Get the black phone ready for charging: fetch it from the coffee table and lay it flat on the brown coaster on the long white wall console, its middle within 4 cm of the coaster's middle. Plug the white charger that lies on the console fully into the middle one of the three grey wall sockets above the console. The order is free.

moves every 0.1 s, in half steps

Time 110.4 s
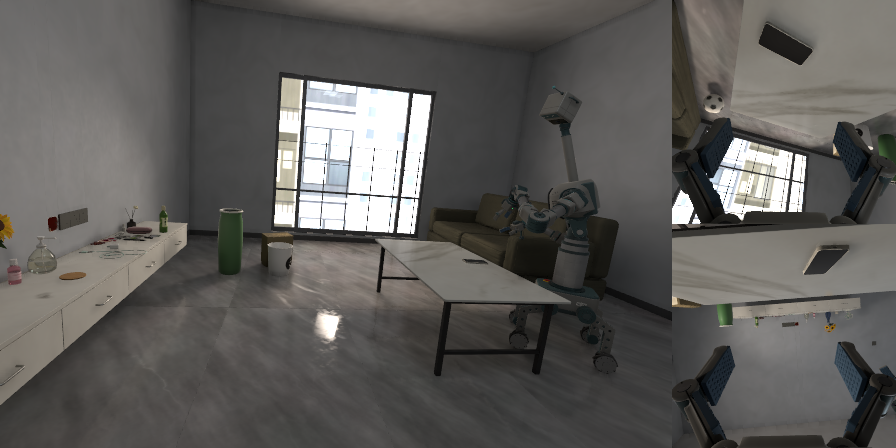C510 R820602861411542481518495402096e926603820 L765567778485584553413514454096e764556678

R502498500 L502498500
R502496502504496501500 L500500502501492496500
R501496504510490500500 L495506507502480490500
R501498506514484498500 L492514515503470484500
R501498508516482499500 L489518518503460478500
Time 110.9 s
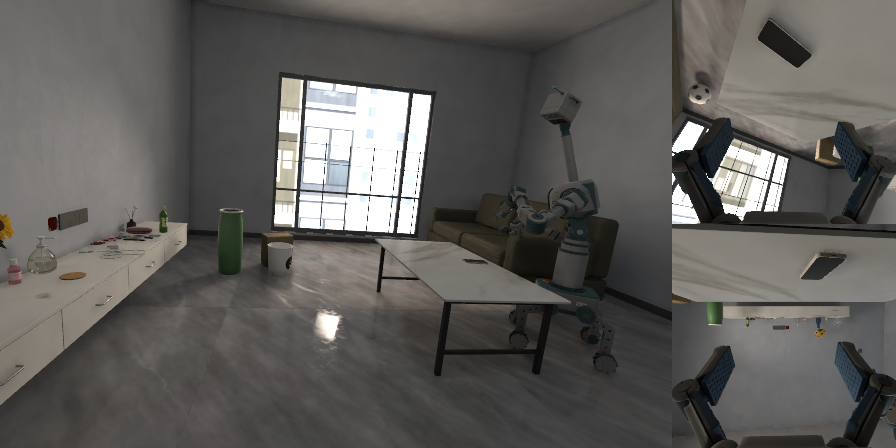C510 R820602862413544477527503404096e926602825 L763569780484584551424523439096e763558680

R500496510519480497500 L489520518504456476500
R500496510521476497500 L489520518506456477500
R500496510523476498500 L489520518506454477500
R500496510523476498500 L491522519504454476500
R500496510523474498500 L491522519504454476500
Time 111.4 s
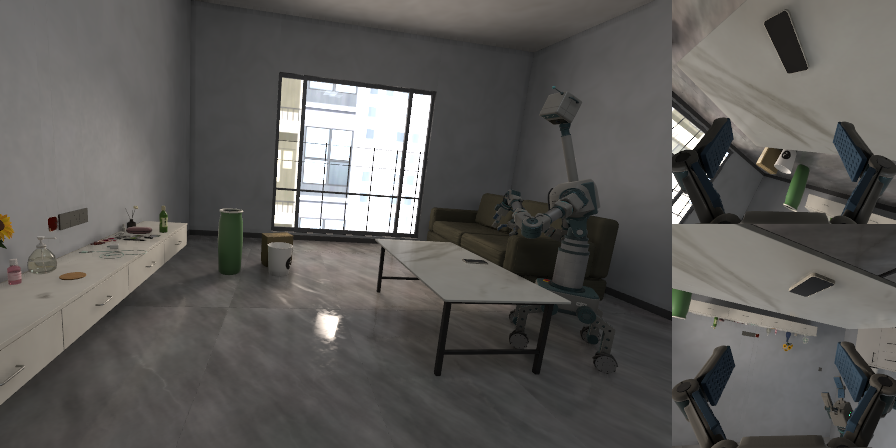C510 R820602864421552468548521415096e926600839 L759576785483586548464540416096e763565688

R500496510523476498500 L491524519503456478500
R500496510523476498500 L491524519503456478500
R502496511523476496500 L493524519503454478500
R500496510523476498500 L493526517503454480500
R500496510523476498500 L493528517503452480500e515534533
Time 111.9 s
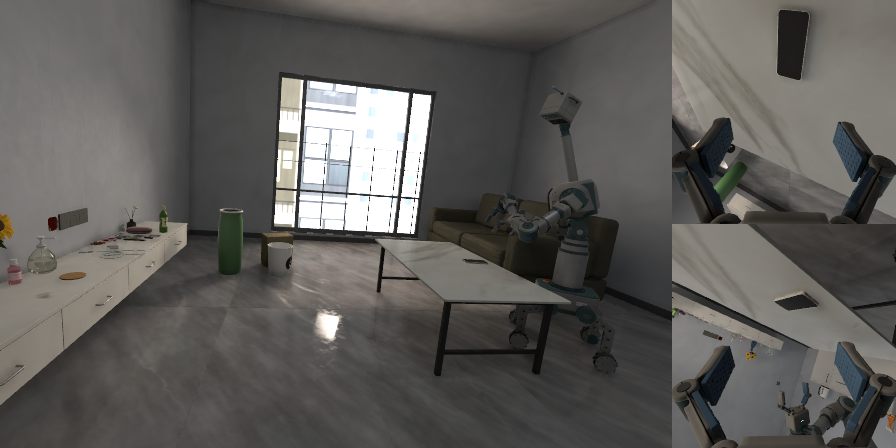C510 R820602867430562463567536435096e925596852 L757584791482588543512545412096e765572696

R500494510523476498500 L495528517503452480500e517536535
R500494510523474498500 L497528518503454480500
R500496510523476496500 L499528518505454483500
R502496511523476496500 L499528518503452482500
R502496511523476498500 L499530518503450482500
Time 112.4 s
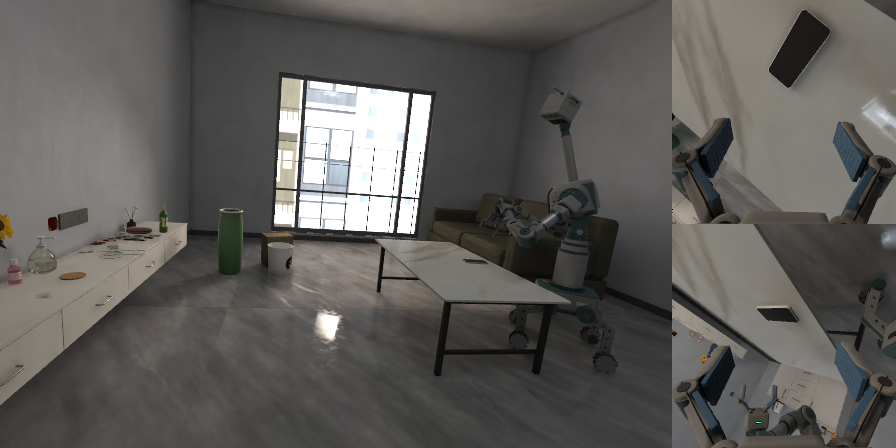C510 R820602871441572463580546462096e923590864 L755593796480591537558541430096e770581705

R500496510523476498500e482484534 L501530516503452484500
R500496510523476498500e480484533 L503530517503452484500
R500494510523474498500 L503528517505450485500
R500494510523476498500 L505528517504452486500
R500494510523476498500 L506528515504452488500
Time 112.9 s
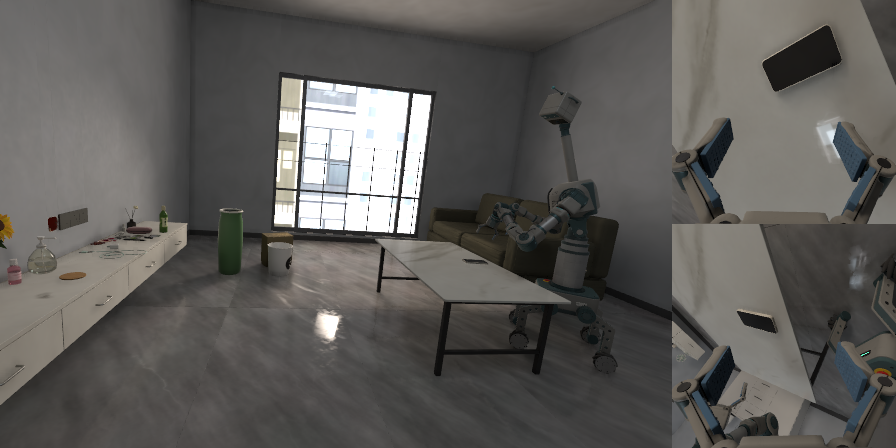C510 R820602874450580466587549489096e920585873 L756601801479593531587532462096e776589714

R500496510523476496500 L508530515502450488500
R500496510523476496500 L508530515504450488500
R498494510523476498500 L510528516504450488500
R500494510523476498500 L512526516504450490500
R500494510523476498500 L512528516504450490500
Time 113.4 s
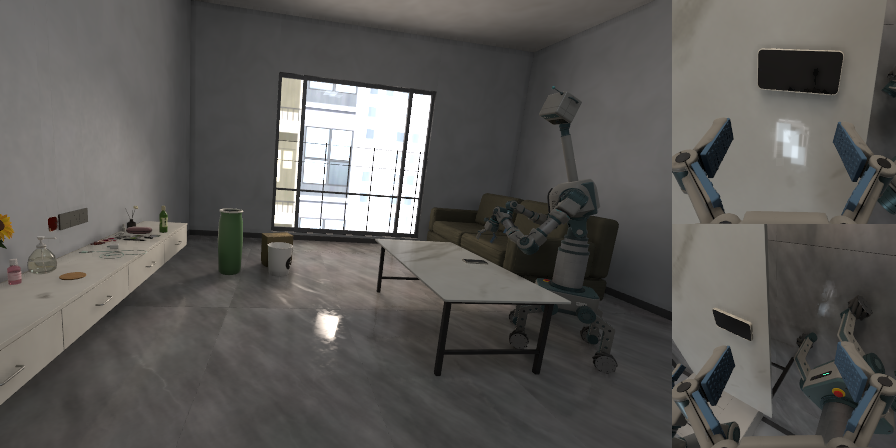C510 R820601877461589475587544523096e916579881 L759611807476595522597521514096e785595724

R500496510523474498500 L514528514503450492500
R500496510523476498500 L514526514505452495500
R500494512525476498500 L516526515505450495500
R500494510523476498500 L516526515505450495500
R500494510523476498500 L518526515505448497500
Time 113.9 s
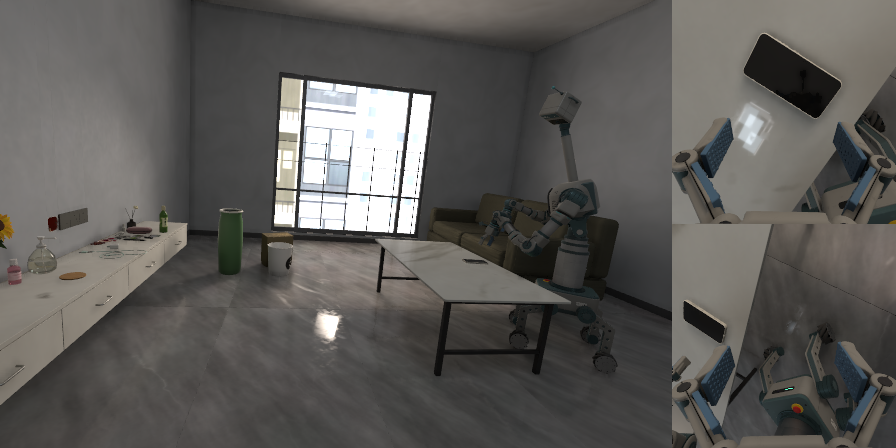C510 R819601881468594487578534552096e914573887 L762619811474596514580513559096e796601732

R500494510523476498500 L518524515506450499500
R498494512523476498500 L520522515506450499500
R498494510523476498500 L520520513506448499500
R500494510525476496500 L522520514508448501500
R500494510525476498500 L522520514508450503500
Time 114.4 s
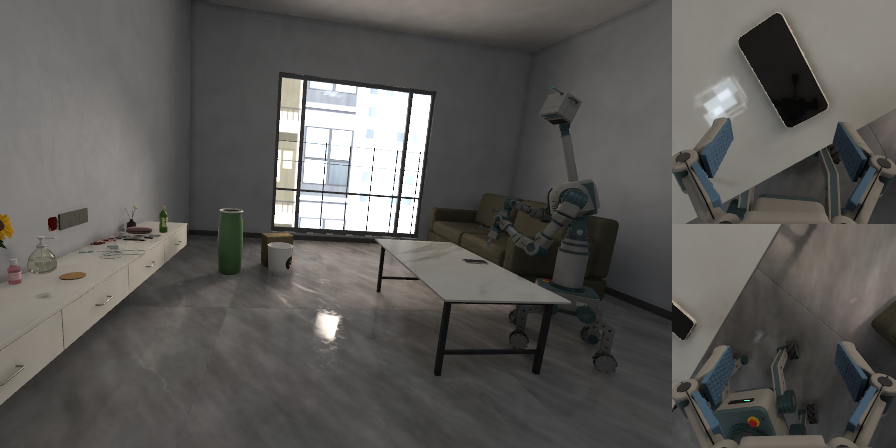C510 R819601884472596501564518575096e912568891 L768626816470595506542508590096e808604741

R500494510523476498500 L522518514508452503500
R498494510521478497500 L522518514510450504500
R499496508517480497500 L522518514509450506500
R501496506514484498500 L520514511507458505500
R501494506512486500500 L517508507506468503500
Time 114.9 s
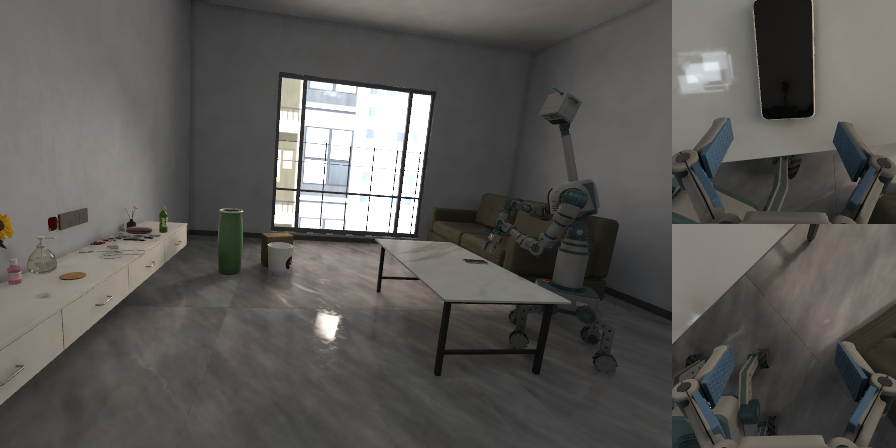C510 R819601887473595512548503587096e911565893 L773631820466594498499501600096e820604748

R500494502510490500500 L512504504504480501500
hold
hold
hold
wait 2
R501494496 L501494496
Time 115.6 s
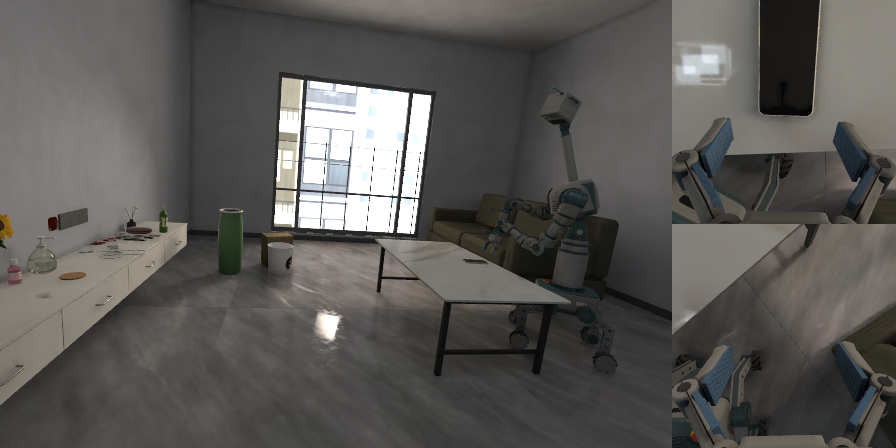C510 R819600888472595514546500589096e911564893 L774632820466594498493500600096e822604750

hold
hold
hold
L478512498
L456528497
L438542498
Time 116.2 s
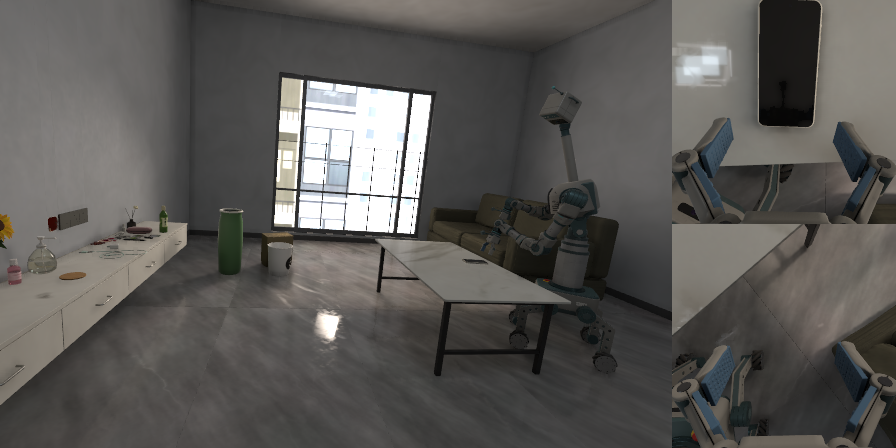C510 R819600887472595514546500589096e911564893 L769635820466594497493500600096e820603750

L433548499
L446544497
L466534497
R502496498 L482518497
hold
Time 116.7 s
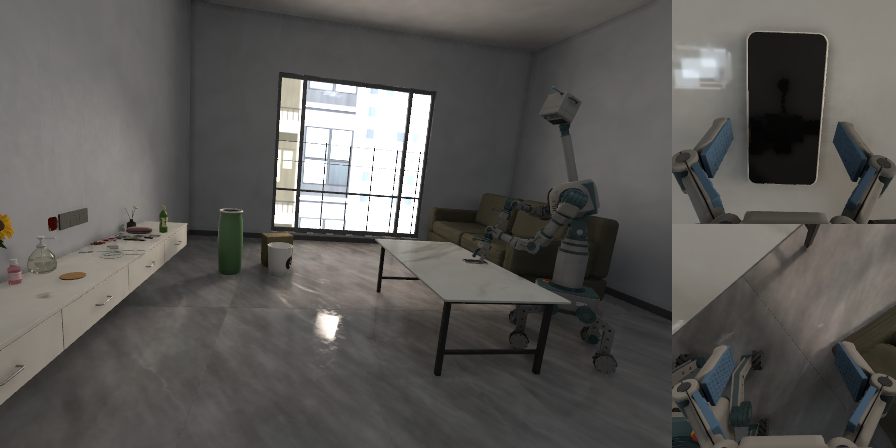C510 R819600887472595514546500589096e911564893 L757646820466594497493501600096e814602750

hold
hold
L502510502
L502520502500500502460
L502514500500500502460
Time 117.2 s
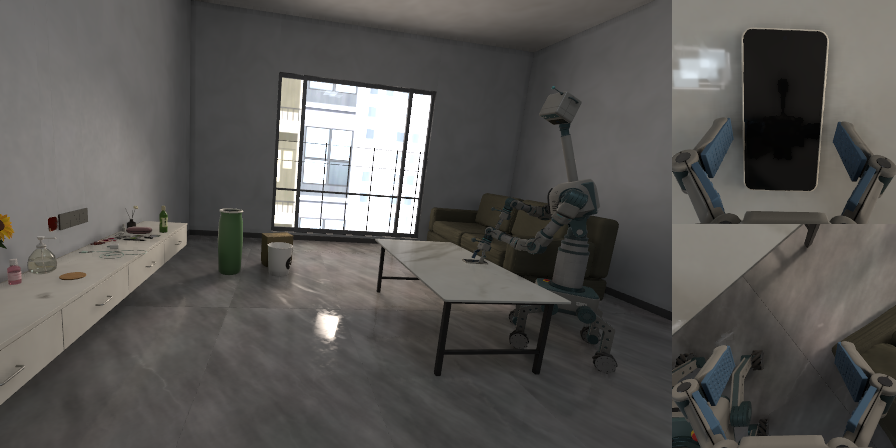C510 R819600887472595514546500589096e911564893 L757649820465594497493500600093e814602751

L500502500502500500460
L500496500502500500460
L500498498500500500490
L500498498500500500490
L500494498500500500490
L500472498e490498500
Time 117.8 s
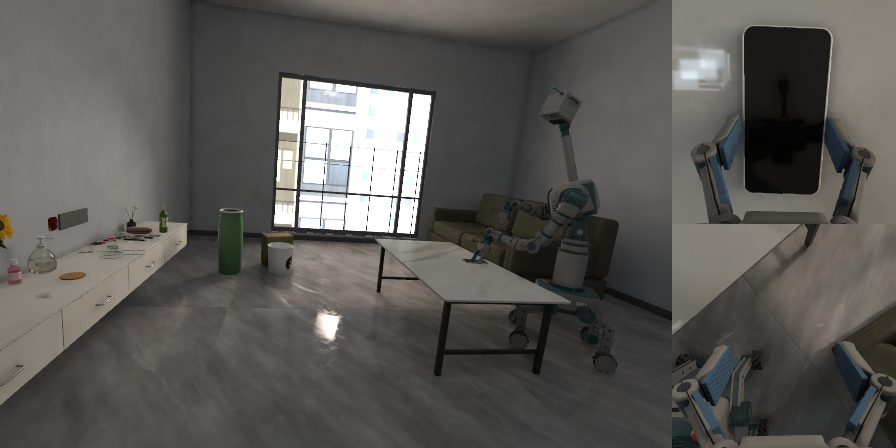C510 R819600887472595514546500589096e911564893 L757649820465594497493500600078e814602751

L499446494e488498498
R499494494 L496436477500502500500
R496496487 L493436454500504500500
R491498480 L485452427500504500500
R488496476 L481470406500506500500
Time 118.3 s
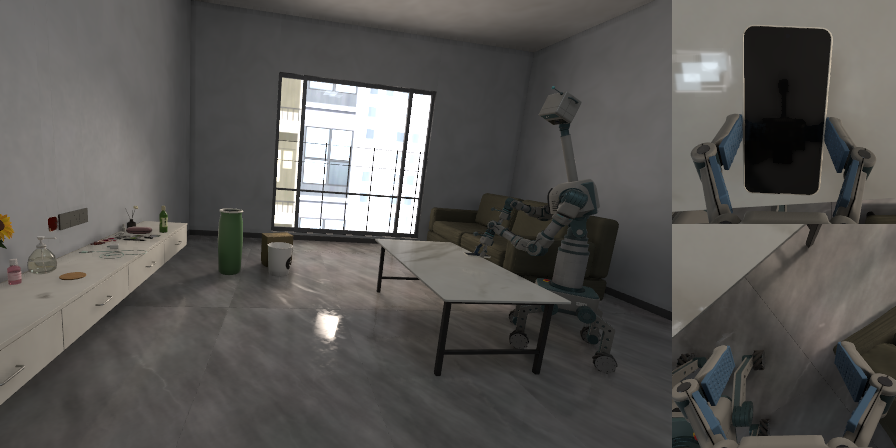C510 R818600886472595514546500589096e909566893 L756636813465594499495500600078e812604743

R488496472 L480478396500508500500
R487496468 L481478394498508500500
R483498465 L481478394498506500500e491508418
R483498467 L481480394500506500500
R483496465 L481480394500508500500
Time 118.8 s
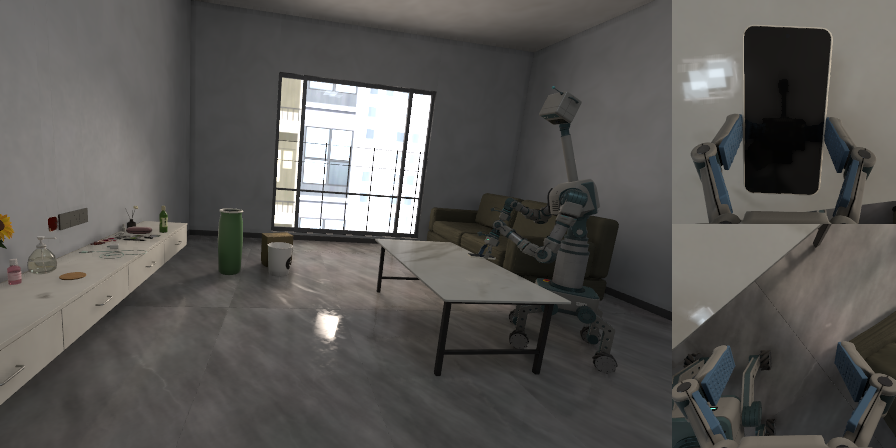C510 R813600877472595514546500589096e901572891 L750630782465594502503499600078e812608720

R483496465 L481478394498508500500
R483498465 L481478394498508500500
R483498465 L481478394500508500500
R485496467e466512495 L481478394500508502500
R486496471e471498503 L479478393498506502500
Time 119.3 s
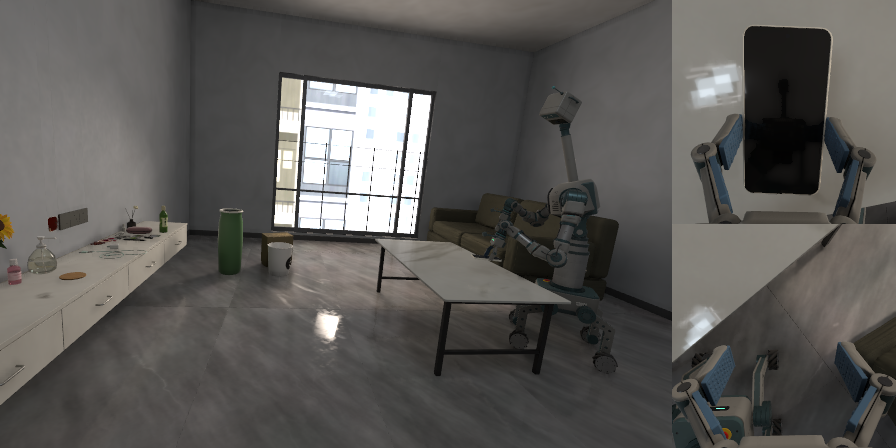C510 R809600868472595515546500589096e892577889 L744625753465594505511499599078e813606696

R490498476e475498502 L480480396498506500500
R491498480e478504497 L481480402500508500500
R494498485e484502499 L485482419500506500500
R496496489e487496504 L489486442500504502500
L497492469
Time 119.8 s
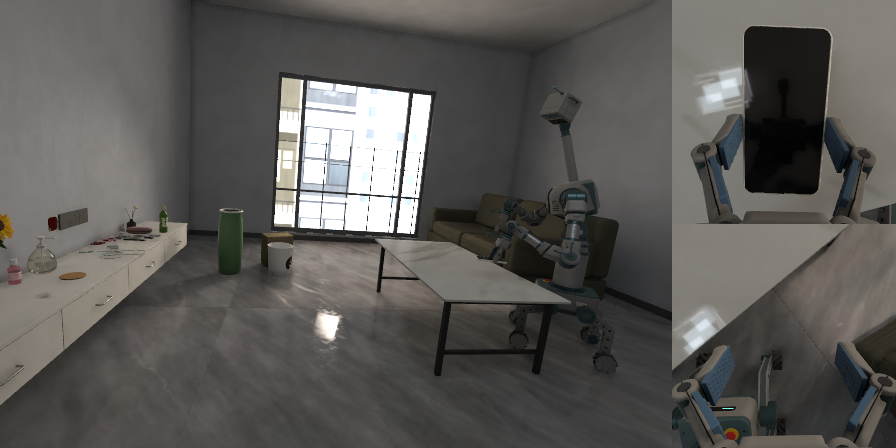C510 R806600863473595515546500589096e887576889 L740622730465594507517499598078e816601679

L501494492498500500500
L500494500
hold
hold
hold
R502498500 L504496501
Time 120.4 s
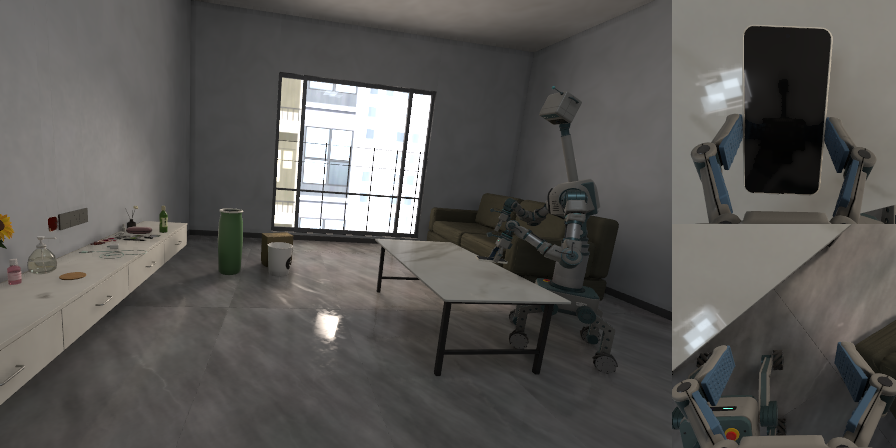C510 R806600863472595514546500589096e887576889 L739621729466594506517500598078e816600678

R504498501
R504498501
R502498500
hold
hold
B497500500
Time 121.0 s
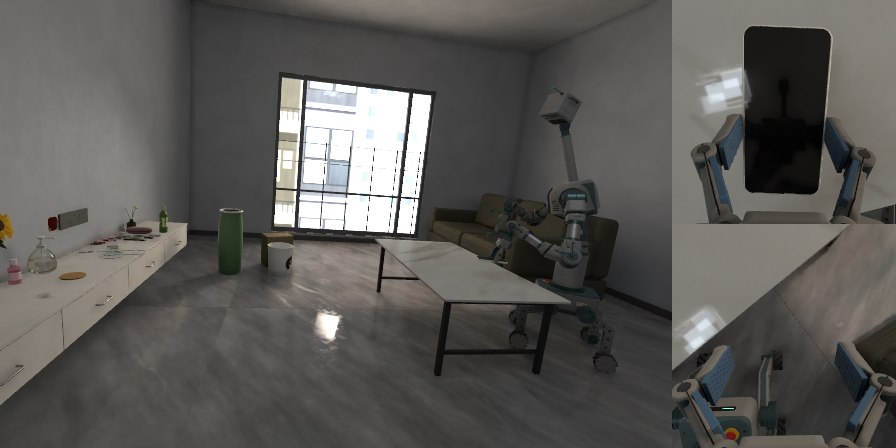C510 R806600863473595514546500589096e888576889 L740621729466594506517500598078e816600678

B489502500
B477504500
L503494496502500502500 B465506500
L503496496 B455507501
B448508501
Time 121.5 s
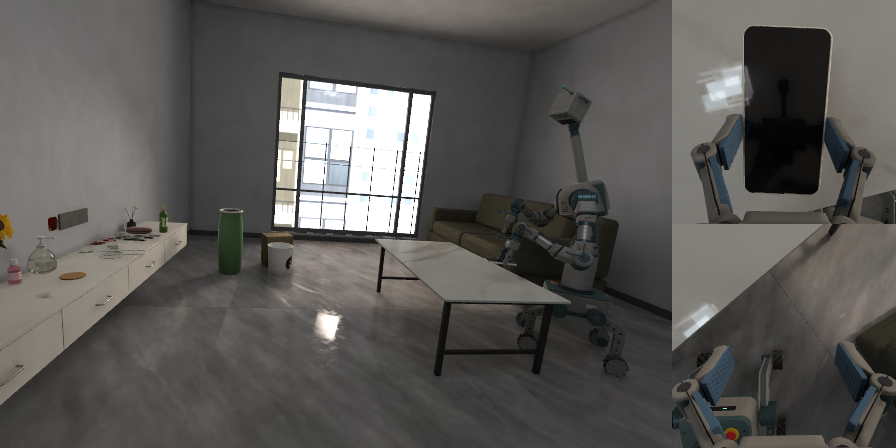C510 R818600855472595514546500589096e900576881 L752621720465594506517500599078e828600669

B441510501
B438510501
B437510501
B440510500
B444509500
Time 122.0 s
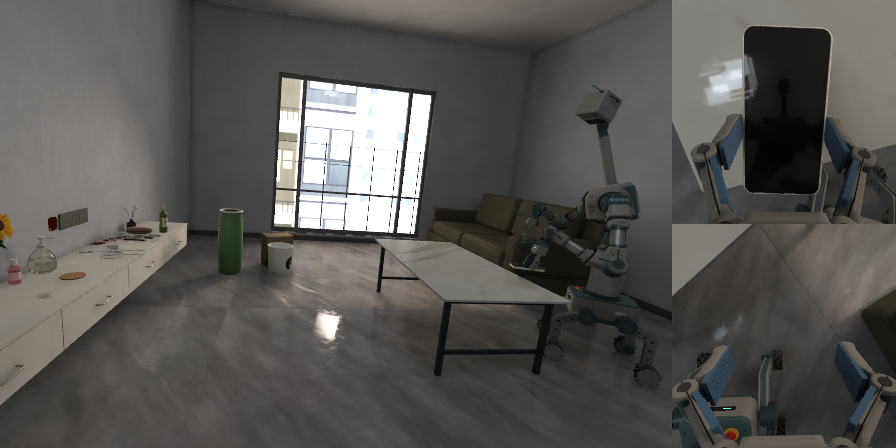C510 R845600834472595514546500589096e926576860 L779621699465594506517500599078e856600649

B450508501
B459506501
B469505500
B481503500
hold
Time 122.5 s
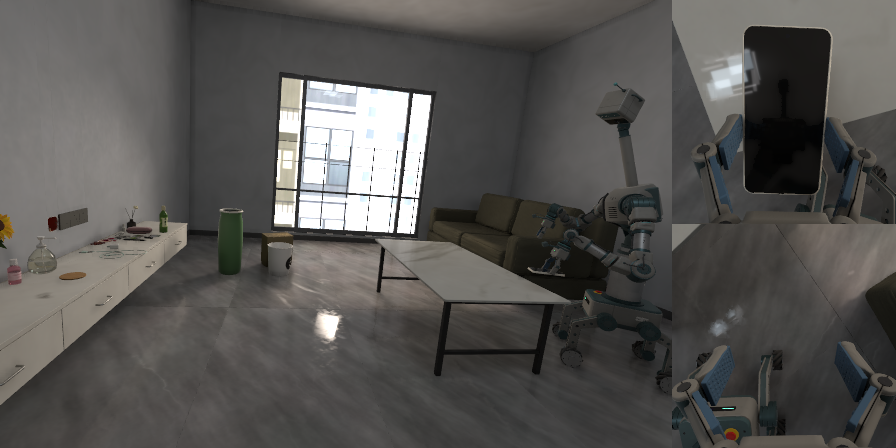C510 R861600822472595515545500589096e943576848 L796622687465593506517500599078e872600637

B499503500
B500508500
B500514500
B500520500
B500526500
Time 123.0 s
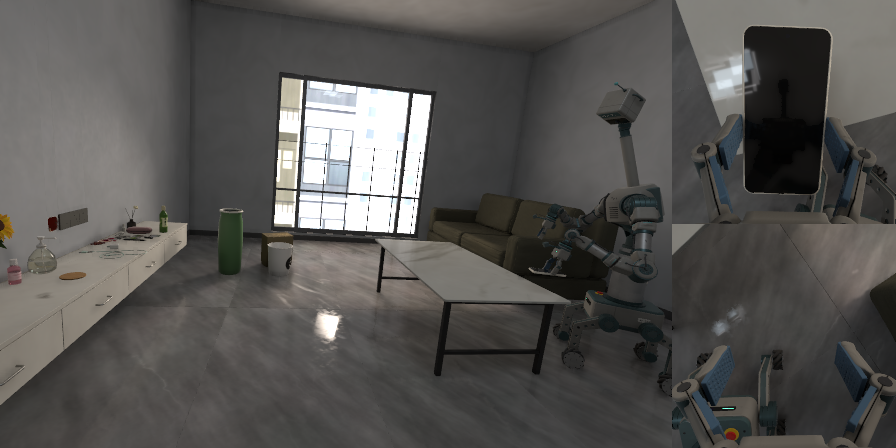C510 R859601817472595514545500589096e940576843 L794621682465594506517500599078e870600631

B499530501
B499535501
B499540500
B498543500
B498548500
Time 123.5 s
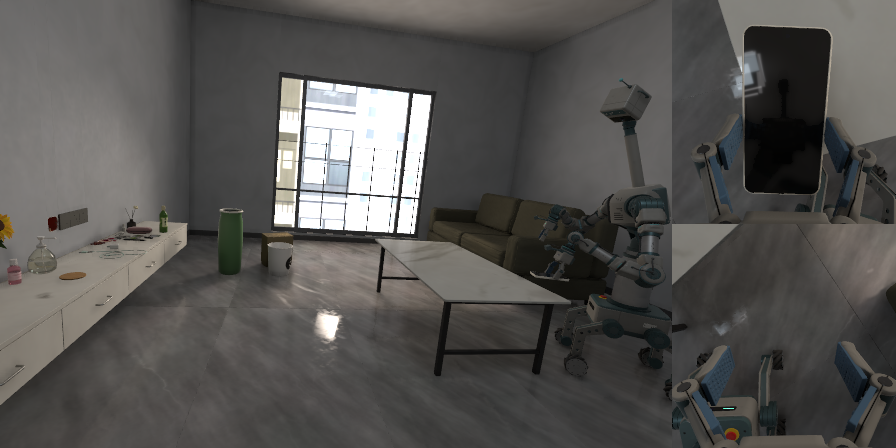C510 R850600798472595514545500589096e931576825 L785622663465594506517500599078e862600613

B498553500
B498557501
B498560501
B498563500
B497565500
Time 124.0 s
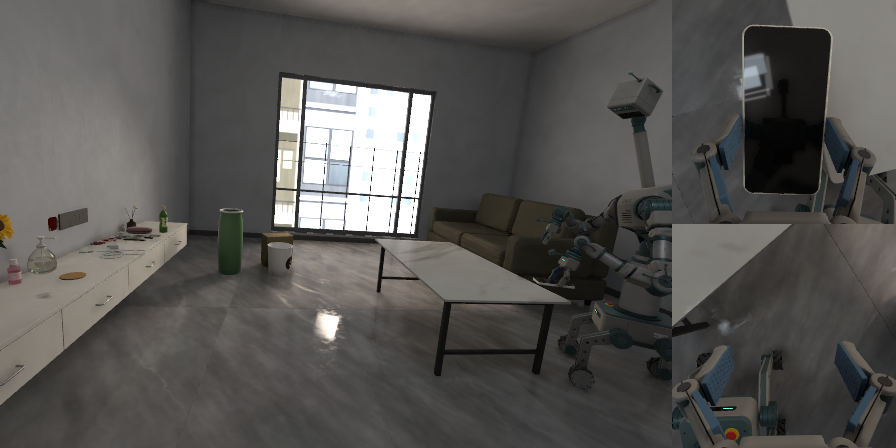C510 R837600769472595514545500589096e918576796 L771622634465594506517500599078e848600584

B497567501
B498569501
B498571501
B497571500
B497573500
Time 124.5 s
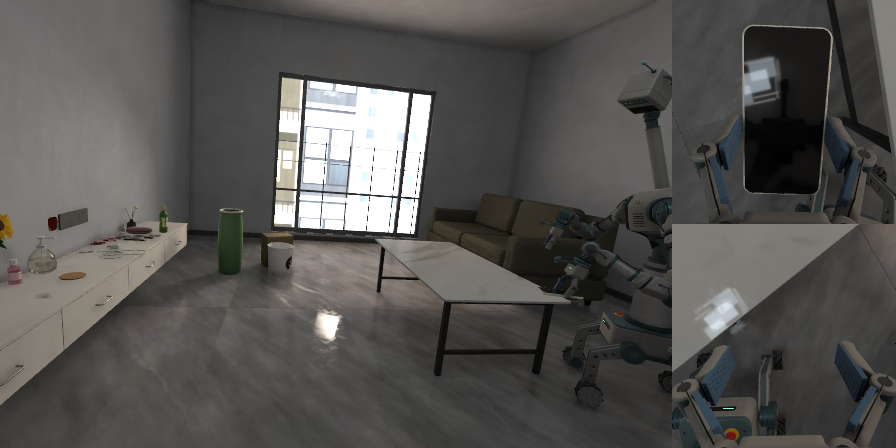C510 R820600734472595514545500589096e902576761 L755622599465594506516500599078e833600549

B497573501
B497573501
B498572501
B498571500
B497570500
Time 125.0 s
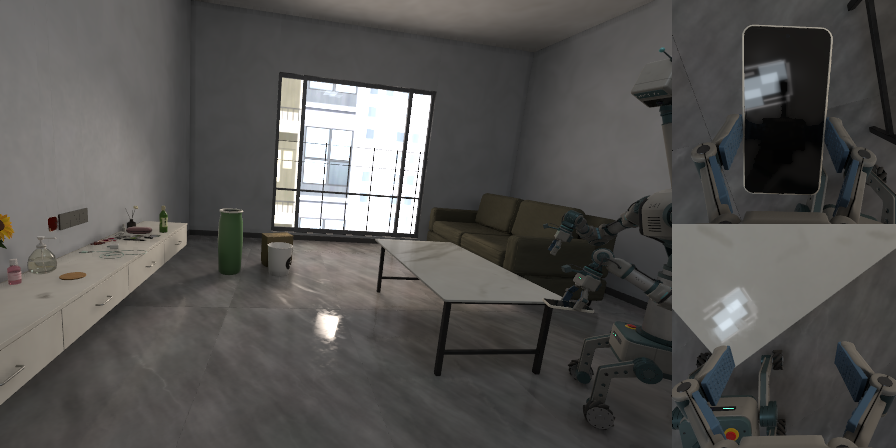C510 R803600697472595514545500589096e885576724 L739622562465594506516500599078e816600512

B497568501
B498565501
B498562500
B498560500
B498557501
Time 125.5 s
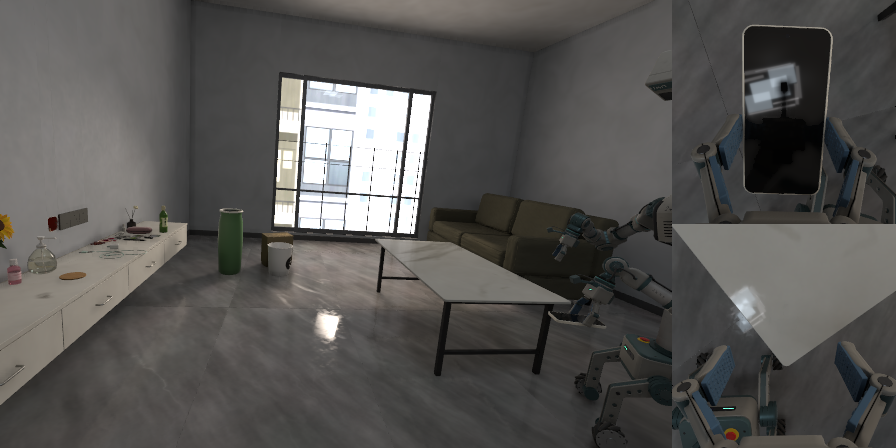C510 R788600664472595514545500590096e870576692 L724622529465594506516500599078e801600480

B498553501
B498548500
B498544500
B498540501
B499535501
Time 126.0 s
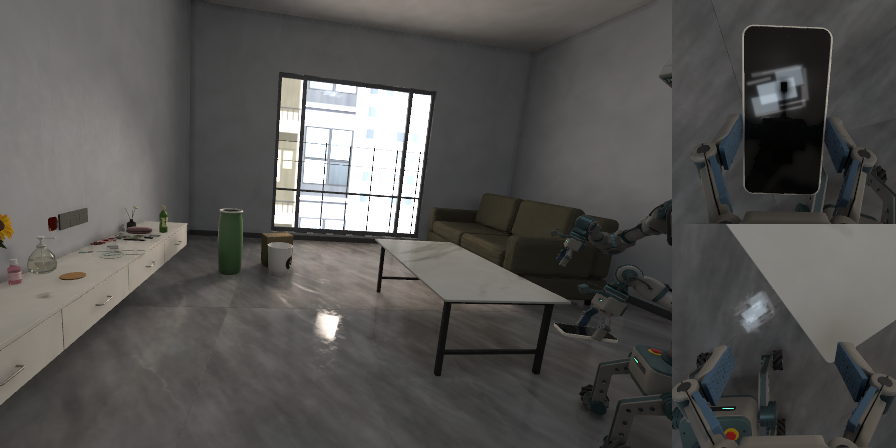C510 R777600640472595514544499590096e859576668 L713622505465594506516500599078e791600456

B499530500
B499524500
B499519500
B500514500
B500508500
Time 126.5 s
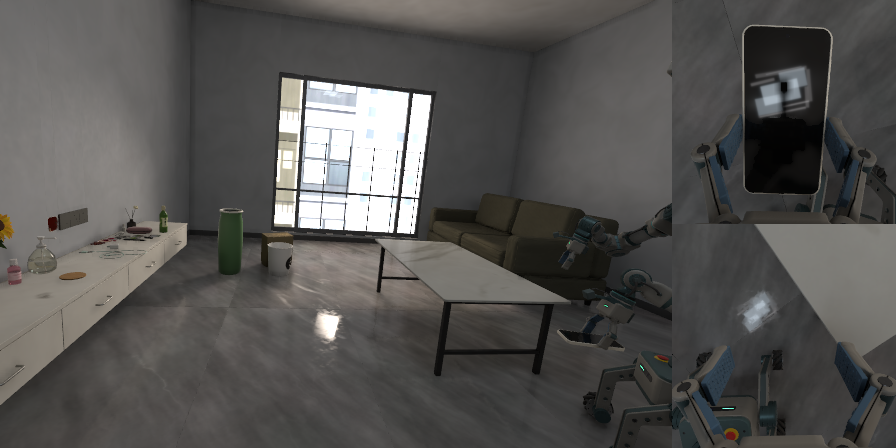C510 R772600629472595514544499590096e854576657 L708622493465594506516500599078e786600444

hold
B502501500
B506503500
B511505500
B515507500
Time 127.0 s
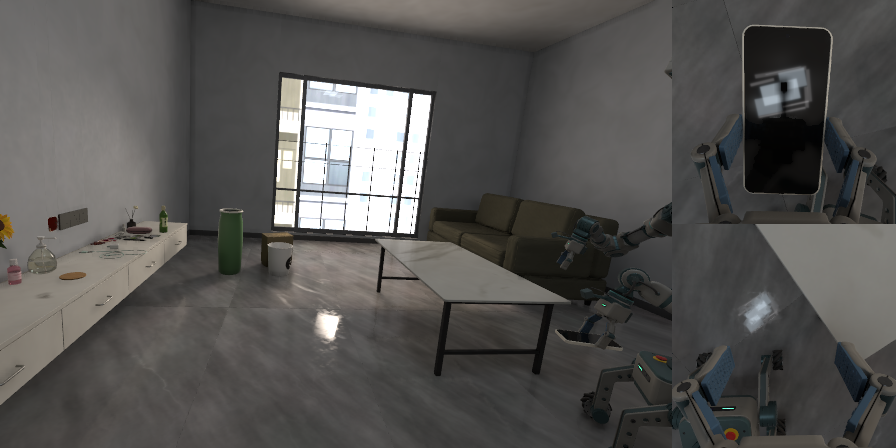C510 R769600629472595514544500590096e850576656 L705621493465594505516500599078e783600443

B519510499
B523512499
B526513499
B531514499
B534516499
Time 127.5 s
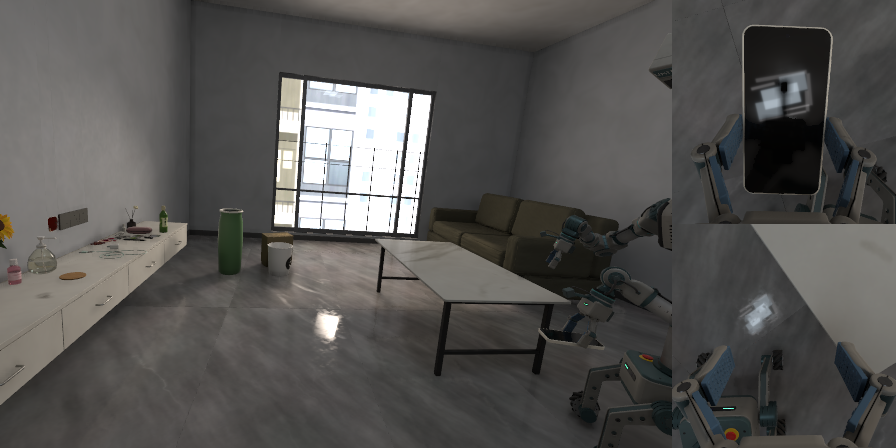C510 R755600629472595514545500590096e836576656 L690621493465594506516500599078e767600444

B538518500
B541520500
B544521499
B548523499
B550524499
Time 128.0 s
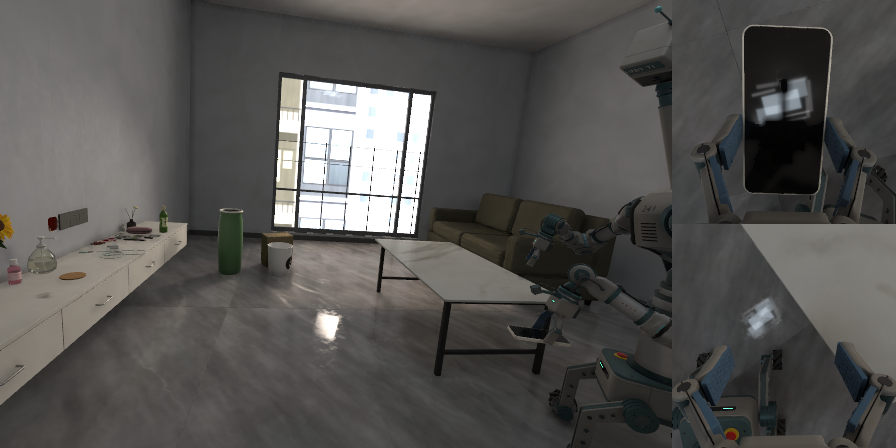C510 R729600629472595514545500589096e810576656 L664621494465594506516500599078e741600444

B552525498
B555526498
B558528499
B560529499
B561529499
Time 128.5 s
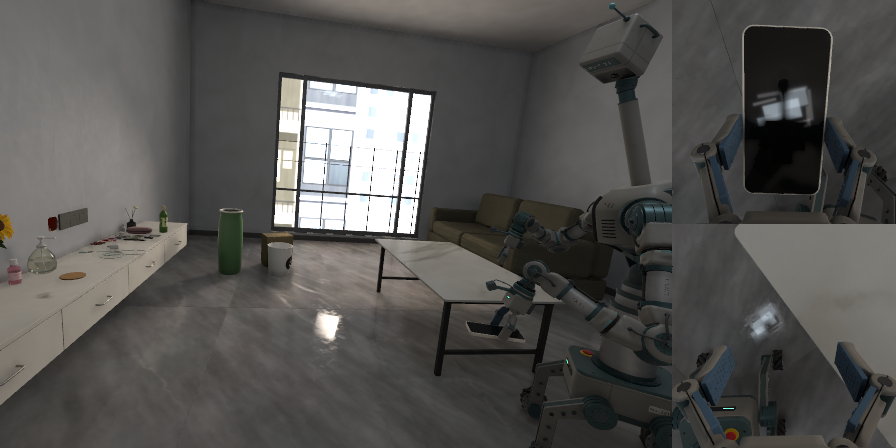C510 R699600630472595514545500589096e777576657 L633622495465594506517500599078e706600445

B563530499
B563531499
B564532498
B567532498
B566532499
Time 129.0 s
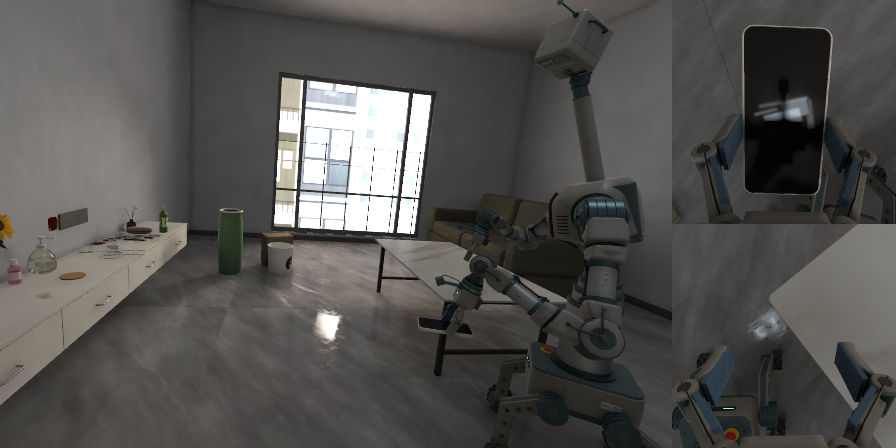C510 R656600632472595514546500589096e738576658 L590622497465594506517500598078e666600446

B567532499
B567532498
B566532498
B566532499
B565531499
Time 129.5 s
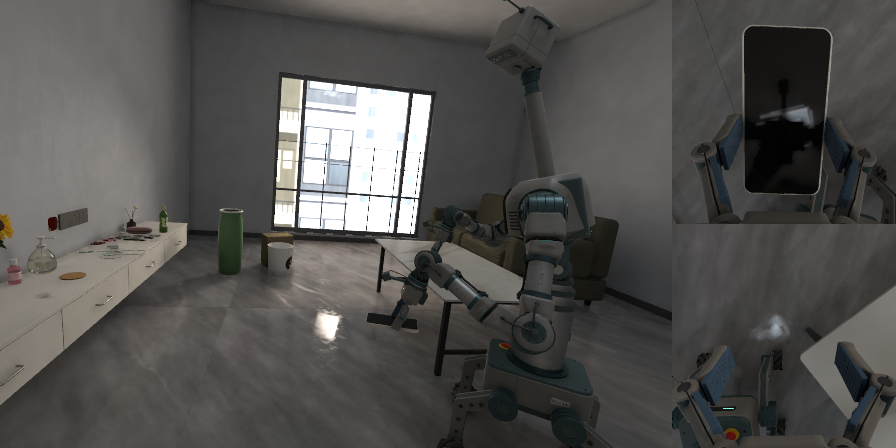C510 R615600633473595515546500589096e697576659 L549622499465594506518500598078e625600448

B564531499
B563530499
B561529498
B559528498
B556527499
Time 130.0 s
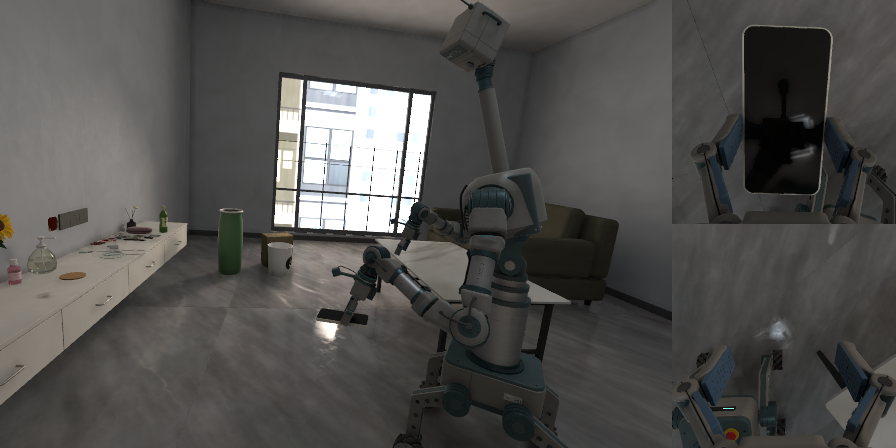C510 R578600635473595515547500588096e660576660 L510622501466594506518500598078e587600449

B555527499
B551525499
B549524499
B546522499
B544521499
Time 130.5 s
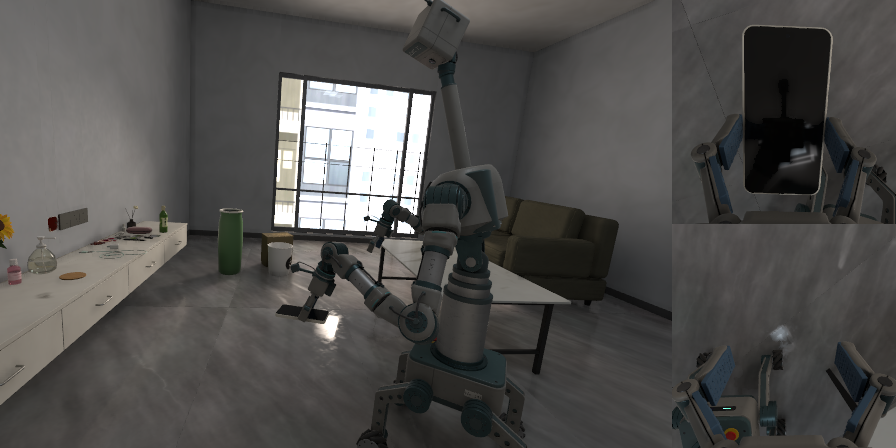C510 R547600636473595515547500588096e629576661 L479622503465594507519500598078e555600451

B539519499
L504492501 B536518499
B532516500
B529514500
B525511499
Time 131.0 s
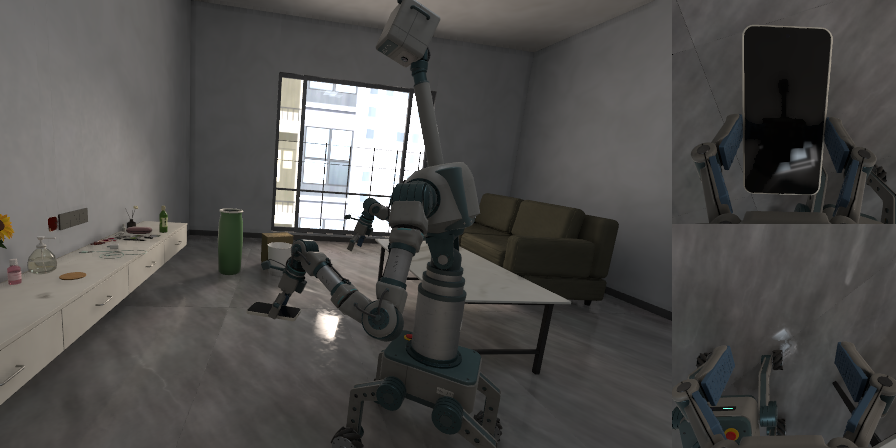C510 R526600637473595515547500588096e608576662 L457622504466594507519500598078e533600452

B521510499
B517508500
B513506500
B509504500
B504503500
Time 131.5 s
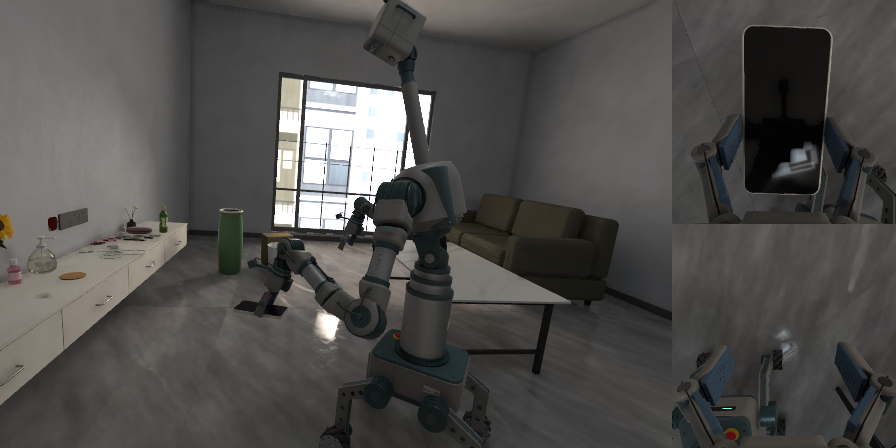C510 R516600638473595515547500588096e599576663 L448622504466594507519500598078e523600452

hold
hold
hold
hold
B501500500
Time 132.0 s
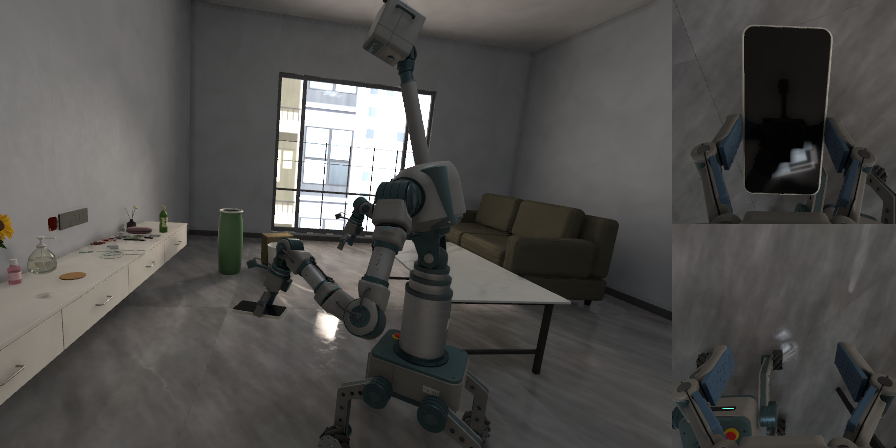C510 R516600638473595515547500588096e598576662 L447622504465594507519500598078e523600452

B503499501
B507497502
B511496504
B514494505
B518493505
